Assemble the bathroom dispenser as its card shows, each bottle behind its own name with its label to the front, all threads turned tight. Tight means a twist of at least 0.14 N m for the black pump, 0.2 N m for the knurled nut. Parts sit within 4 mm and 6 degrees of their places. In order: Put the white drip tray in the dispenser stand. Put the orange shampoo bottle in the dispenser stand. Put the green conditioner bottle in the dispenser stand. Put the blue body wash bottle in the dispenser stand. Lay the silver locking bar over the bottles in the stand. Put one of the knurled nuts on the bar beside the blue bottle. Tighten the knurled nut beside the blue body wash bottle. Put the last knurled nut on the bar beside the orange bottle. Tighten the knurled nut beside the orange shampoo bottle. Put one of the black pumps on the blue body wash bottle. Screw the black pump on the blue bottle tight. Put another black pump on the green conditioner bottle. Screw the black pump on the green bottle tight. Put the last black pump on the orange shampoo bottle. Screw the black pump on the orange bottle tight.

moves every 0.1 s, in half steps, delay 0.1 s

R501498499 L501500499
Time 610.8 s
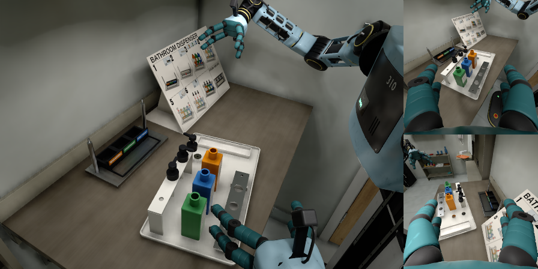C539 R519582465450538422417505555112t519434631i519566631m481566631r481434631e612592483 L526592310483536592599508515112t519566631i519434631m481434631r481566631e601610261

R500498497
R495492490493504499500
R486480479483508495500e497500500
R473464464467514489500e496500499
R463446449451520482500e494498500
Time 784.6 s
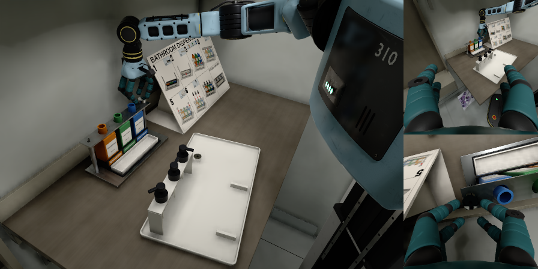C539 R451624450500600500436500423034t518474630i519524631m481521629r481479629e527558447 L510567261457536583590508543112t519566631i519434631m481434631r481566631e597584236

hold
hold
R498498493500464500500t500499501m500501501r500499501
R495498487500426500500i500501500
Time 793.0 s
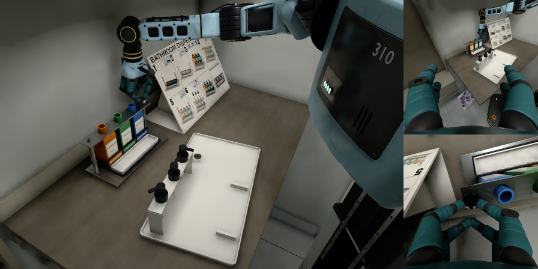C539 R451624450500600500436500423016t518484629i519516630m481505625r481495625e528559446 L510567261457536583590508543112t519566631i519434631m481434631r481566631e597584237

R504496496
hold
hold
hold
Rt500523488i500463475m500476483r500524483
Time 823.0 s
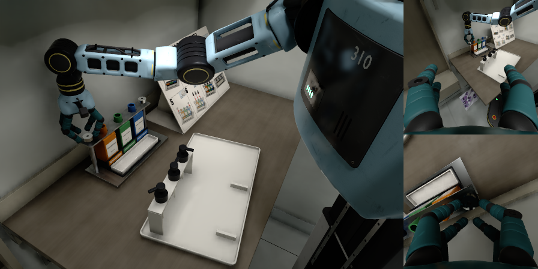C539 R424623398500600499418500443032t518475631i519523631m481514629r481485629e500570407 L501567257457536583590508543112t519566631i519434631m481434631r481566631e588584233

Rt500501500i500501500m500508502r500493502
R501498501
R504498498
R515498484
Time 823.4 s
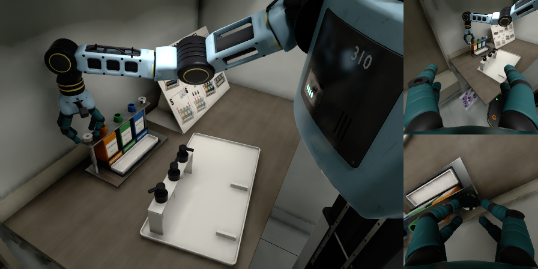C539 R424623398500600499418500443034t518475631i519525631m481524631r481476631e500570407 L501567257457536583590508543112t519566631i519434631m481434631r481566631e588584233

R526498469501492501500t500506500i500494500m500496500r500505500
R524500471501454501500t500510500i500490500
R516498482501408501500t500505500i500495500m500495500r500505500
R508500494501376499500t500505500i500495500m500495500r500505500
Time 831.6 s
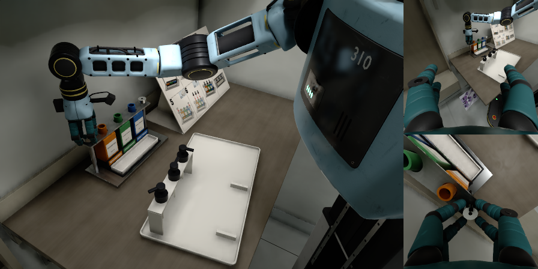C539 R427623394500600501536501407014t519485631i519515631m481515631r481485631e501571412 L501567257457536583590508543112t519566631i519434631m481434631r481566631e588585233

R501500501499360499500t500504500i500497500m500496500r500504500
R501498501499398499500t500504501i500497501m500496501r500504501
Rt500503501i500497501m500497501
Rt500504500i500496500m500496500r500504500
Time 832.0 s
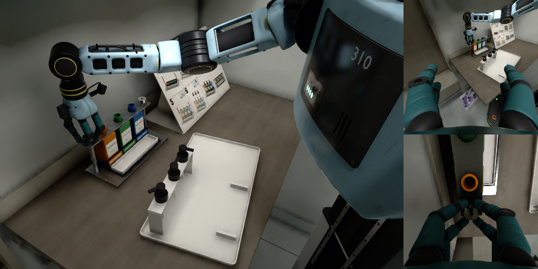C539 R427623394500600500588500452006t519489631i519512631m481511631r481489631e501568414 L501567257457536583590508543112t519566631i519434631m481434631r481566631e588585233

Rt500505500i500495500m500495500r500505500
Rt500505500i500495500m500495500r500505500
Rt500504500i500495500
Rt500504499i500494498m500494498r500506498
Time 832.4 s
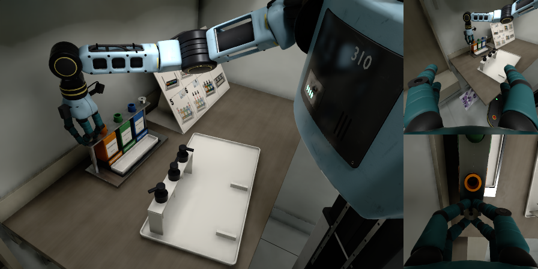C539 R427623394500600500590500457000t519494632i519508632m481507632r481493632e501568414 L501567257457536583590508543112t519566631i519434631m481434631r481566631e588585233

R501500501500508500500t500507497i500490495m500490495r500510495
R501500501500546500500i500490495m500489495r500511495
R503500500501590501500t500507497i500490495
R501500499500624503500i500491496m500488495r500511495
R501498499500640503500t500505497i500491496m500487494r500512494
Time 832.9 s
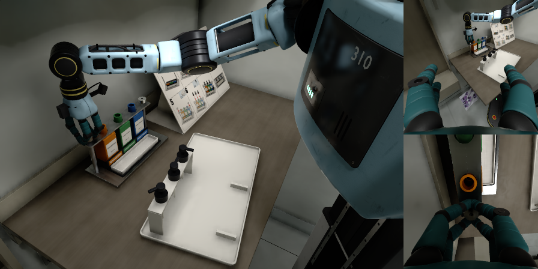C539 R427623394500600500580500440000t519497630i519504630m481506631r481495631e501569414 L501567257457536583590508543112t519566631i519434631m481434631r481566631e588584233

R500498500500646500500t499506497i500490496r500513494
R500500500500648500500t499507497i500490495m500486493r500514493
R500500500500650500500i500489495m500485493
R500500500500650500500i500490495m500486494r500513494
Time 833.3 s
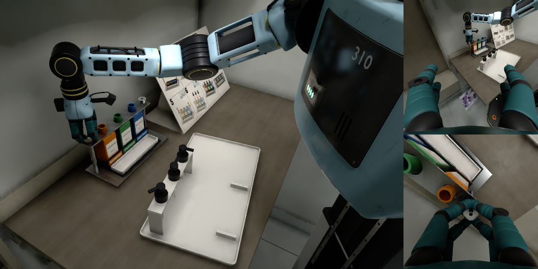C539 R427623394500600500513500401000t519496631i519504630m481506632r481495631e502571411 L501567257457536583590508543112t519566631i519434631m481434631r481566631e588584233

R500500500500650500500t500507496i500491495m500487494r500512494
R500500500501650501500t500506497i500492496m500488495r500511495
R500500500501650501500t500507497i500491496r500512495
R501500501501650501500t499509496i500489494m500485493r500514493
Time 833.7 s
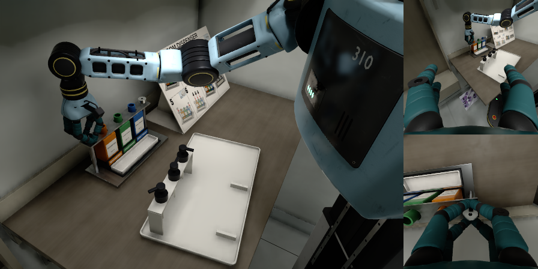C539 R427623394500600500435500424000t519495631i519504630m481506632r481495631e502573408 L501567257457536583590508543112t519566631i519434631m481434631r481566631e588584233

R501500501500648500500i500489495m500486493
R501500501500648500500i500488494m500485492r500515492
R503500500500648500500m500486493r500514493
R503500500501648501500
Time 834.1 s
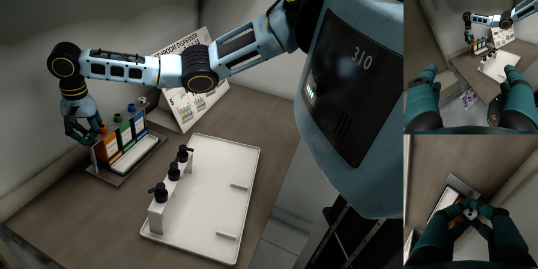C539 R427623394501600500400501498000t519494631i519505631m481504631r481497630e502575404 L501567257457536583590508543112t519566631i519434631m481434631r481566631e588584233

R503498500501648501500
R501500499501648501500t500509496i500489495m500489494r500510495e502506477
R501500499501648501500t500510495i500487494m500487493r500512494
R501500499501640501500r500511494
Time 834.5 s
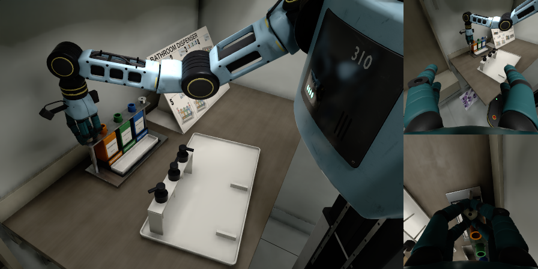C539 R427623394500600500431500573000t519494631i519505631m481505631r481498630e503577400 L501567257457536583590508543112t519566631i519434631m481434631r481566631e588584233

R501500499500602500500t499506496i500492495m500492495r500506496
Rt499498498i500501498m500501498r500496499
Rt499493500i500508500m500507500r500490501
Rt500493501m500508501r500488502
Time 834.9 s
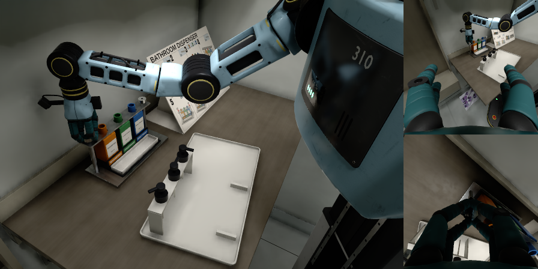C539 R427624394500600500487500599000t519493631i519506630m481505630r481498629e503577397 L501567257457536583590508543112t519566631i519434631m481434631r481566631e588584233

R500496500501502501500t500495501i500507501m500508501r500488502
Rr500491501
Rm500502500r500497500
Rr500501500
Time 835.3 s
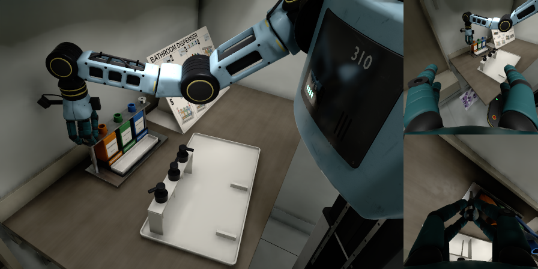C539 R427623393500600500490500600010t519487631i519513631m481514631r481485631e503577397 L501567257457536583590508543112t519566631i519434631m481434631r481566631e588584233

Rm500499500
hold
hold
R501500501500454500500t500498500i500501500m500501500r500499500
R503500503499406499500
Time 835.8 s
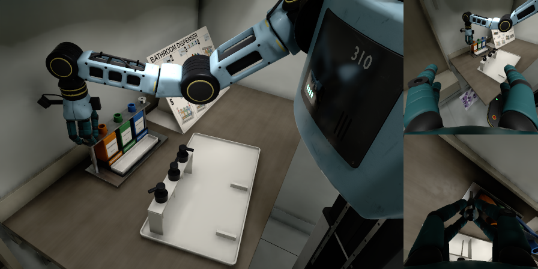C539 R427623394500600500489500599011t519486631i519514631m481513631r481486631e503578397 L501567257457536583590508543112t519566631i519434631m481434631r481566631e588584233

R503500503499372499500t500499500
R504500501499358499500m500501500
R503498503500354500500
R501498501500352500500
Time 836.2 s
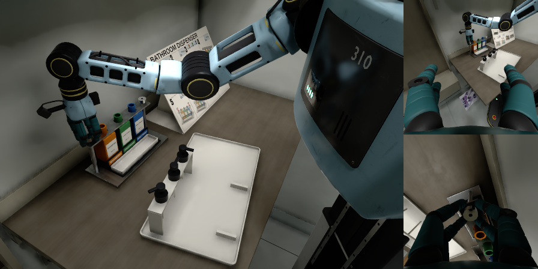C539 R427624394500600500428500570014t519485631i519515631m481515631r481485631e503577400 L501567257457536583590508543112t519566631i519434631m481434631r481566631e588584233

R501498501499352499500
R503500503499354499500
R503500503499354499500
R503498503499354499500
